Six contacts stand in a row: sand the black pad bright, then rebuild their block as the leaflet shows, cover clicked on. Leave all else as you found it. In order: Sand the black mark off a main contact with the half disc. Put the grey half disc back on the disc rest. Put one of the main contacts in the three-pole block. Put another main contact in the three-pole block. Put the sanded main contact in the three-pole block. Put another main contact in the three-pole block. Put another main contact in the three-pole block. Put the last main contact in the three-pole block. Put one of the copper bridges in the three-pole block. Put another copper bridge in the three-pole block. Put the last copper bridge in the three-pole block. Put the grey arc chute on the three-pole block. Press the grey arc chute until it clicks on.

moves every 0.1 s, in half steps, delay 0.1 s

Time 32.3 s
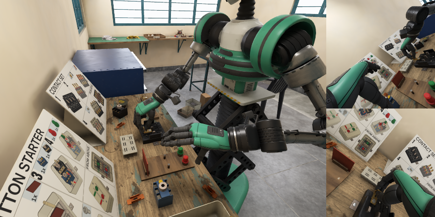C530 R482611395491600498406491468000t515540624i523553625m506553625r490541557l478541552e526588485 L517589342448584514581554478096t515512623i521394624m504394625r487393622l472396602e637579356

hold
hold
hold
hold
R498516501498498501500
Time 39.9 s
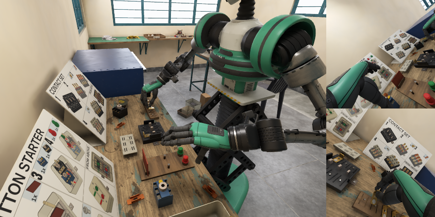C530 R483609442485598488406482470000t515539624i525552626m506553626r490541557l478541552e535581537 L517589342448584514581554478096t515512623i521394624m504394625r487393622l472396602e637579356

R489486377506502500500r500502499
R489494377515502490500
R489508386517500484500
R489520403513500484500
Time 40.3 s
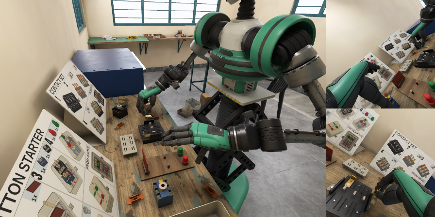C530 R481607417485598490406483472000t515539624i525552626m506553626r490543556l478542551e528589509 L517589342448584514581554478096t515512623i521394624m504394625r487393622l472396602e637579356

R494534442506500489500
R498538479502500495500
R500528500
R499510503
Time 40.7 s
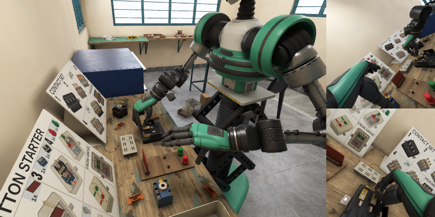C530 R480613403494600497405493471000t515539624i525552626m506553626r490543556l478542551e526589493 L517589342448584514581554478096t515512623i521394624m504394625r487393622l472396602e637579356

hold
hold
hold
hold
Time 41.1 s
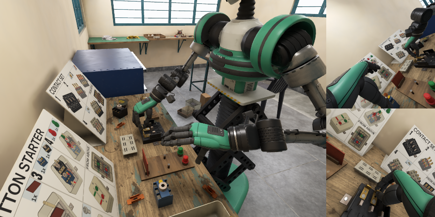C530 R480614403493600496405493471000t515539624i525552626m506553626r490543556l478542551e526589494 L517589342448584514581554478096t515512623i521394624m504394625r487393622l472396602e638579356

hold
hold
R497498499504502500500
R497498499506504500500
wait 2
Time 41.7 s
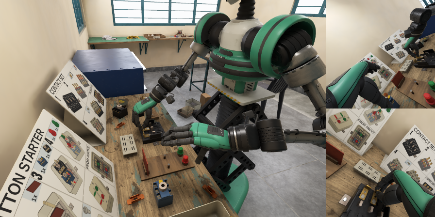C530 R479614404493600499404493472000t515539624i525552626m506553626r490543556l478542551e526589492 L517589342448584514581554478096t515512623i521394624m504394625r487393622l472396602e637579356

hold
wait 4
R499502498500502500500
R499504498t501516494
R499506498e494498502
